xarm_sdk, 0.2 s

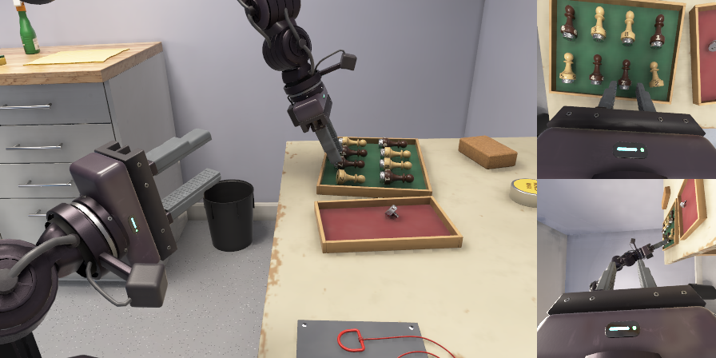R 452 220 181, -13 98 16, -2 15 -99, 38. L 337 592 44, 31 26 -91, 57 -82 -4, 35. Camera 803 -10 350, -67 61 -43, 69 72 -5
right.set_servo_cartesian([452.2, 220.0, 181.1, -81.0, 0.2, 7.7])
right.set_gripper_position(291)
left.set_servo_cartesian([336.5, 592.3, 44.4, -177.4, -23.9, 33.5])
left.set_gripper_position(268)

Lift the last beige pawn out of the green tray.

right.set_servo_cartesian([451.4, 218.7, 181.6, -81.0, 0.2, 7.7])
left.set_servo_cartesian([348.2, 564.0, 59.7, -178.6, -23.6, 39.5])
